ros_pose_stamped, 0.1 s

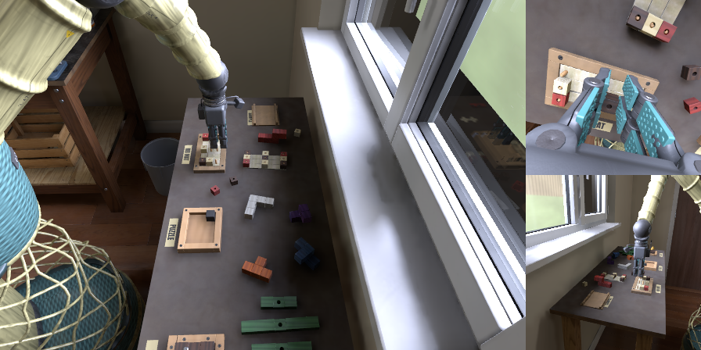R 708 -45 72, 0 0 -100, -48 -88 0, 19. Base. Camera 400 -803 779, 36 58 -73, 86 -52 1
pose: {position: {x: 0.7083, y: -0.0452, z: 0.0719}, orientation: {x: 0.969, y: -0.248, z: 0.001, w: 0.001}}
gripper: {position: 0.0190}
base: {forward: 0.0000, left: 0.0000, turn_left: 0.000}

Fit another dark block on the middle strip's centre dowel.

pose: {position: {x: 0.7051, y: -0.0287, z: 0.0647}, orientation: {x: 0.968, y: -0.252, z: -0.002, w: -0.004}}
gripper: {position: 0.0004}
